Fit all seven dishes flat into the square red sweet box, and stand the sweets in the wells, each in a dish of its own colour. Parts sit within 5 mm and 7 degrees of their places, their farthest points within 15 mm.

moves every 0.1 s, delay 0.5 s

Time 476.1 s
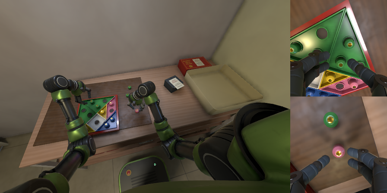C554 R488664342500600500599500486033t500475645i512524647m488525647e541655277 L402649352500600500534500594033t500525646i512475646m488475647e426644272

R501504499
hold
hold
hold
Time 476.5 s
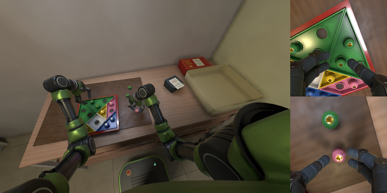C554 R488669343500600500599500486033t500475645i512524647m488525647e542656275 L402649352500600500534500594033t500525646i512475646m488475647e425644272

R500499500500499500500t500504500i500496500m500495500
R500499500500498500500t500505500i500495500
Rt500505500i500495500m500495500
R501499499501498501500t500505500i500495500m500495500
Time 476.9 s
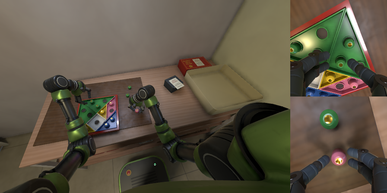C554 R488671343500600500599500486033t500475645i512524647m488525647e543656274 L402649352500600500534500594033t500525646i512475646m488475647e425644272

R501499499501498501500t500505500i500495500m500495500
R501498499t500501500i500499500m500499500
R501491499500499500500t500504498i500497498m500497498
R500482499t500507497i500495498m500495498
R496467499500499500500t500509496i500493497m500493497
